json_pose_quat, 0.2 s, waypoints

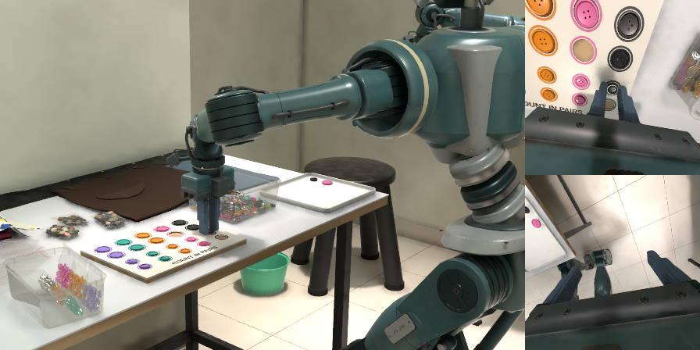R 352 -298 221, 0 0 -100, -5 -100 0, 110. L 358 396 28, 1 -1 -100, 13 -99 1, 18. Base. Camera -876 1332 602, 72 -63 -29, -66 -75 1
{"right": {"position": [0.352, -0.298, 0.221], "rotation": [0.001, -1.000, 0.024, 0.000], "gripper": 0.110}, "left": {"position": [0.358, 0.396, 0.028], "rotation": [0.003, 0.998, 0.065, 0.003], "gripper": 0.018}, "base": [0.000, 0.000, 0.000]}

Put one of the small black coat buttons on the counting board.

{"right": {"rotation": [0.001, -1.000, 0.021, 0.000]}, "left": {"position": [0.358, 0.396, 0.024], "rotation": [0.001, 0.998, 0.069, 0.001], "gripper": 0.026}, "base": [-0.001, 0.000, 0.000]}
